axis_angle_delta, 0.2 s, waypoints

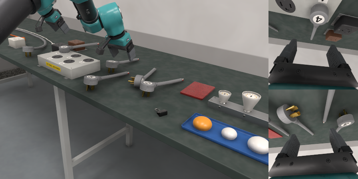R 837 -173 135, 44 -7 -90, 13 99 -1, 80. L 937 259 181, 58 -15 -80, 25 97 0, 80. Camera -27 -646 432, 82 39 -43, 45 -89 3

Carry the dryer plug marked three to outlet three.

right position: 3.6 4.1 -0.4; rotation: 0.03 -0.99 -0.16 3.2
left position: 0.0 0.0 0.0
